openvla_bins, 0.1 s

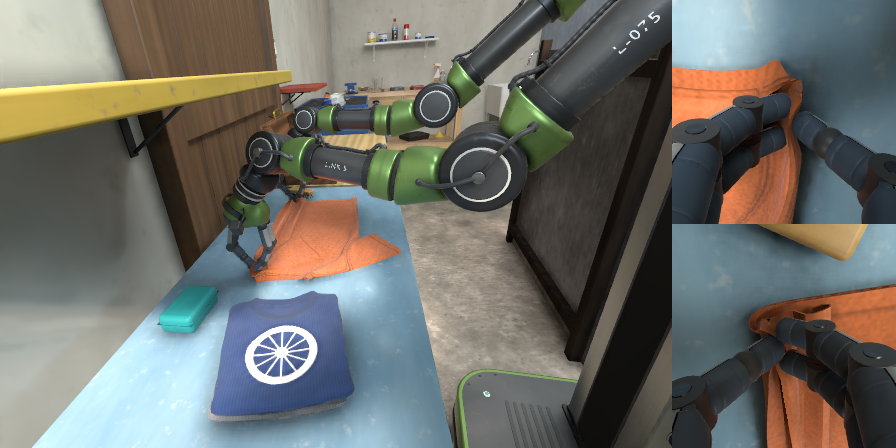R -131 -89 1030, 6 90 43, 99 -2 -10, 0, tips 0 -8 144, 12 4 146, -12 3 146. L -166 78 688, 7 90 42, -99 2 11, 0, tips 0 13 145, 12 -4 147, -12 -4 146. Base. Camera 389, -6 -90 -43

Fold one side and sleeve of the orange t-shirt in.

128 128 128 128 128 128 0 128 128 128 128 128 128 128 128 128 127 128 128 128 128 128 0 128 128 128 128 128 128 128 128 128 128 128 128
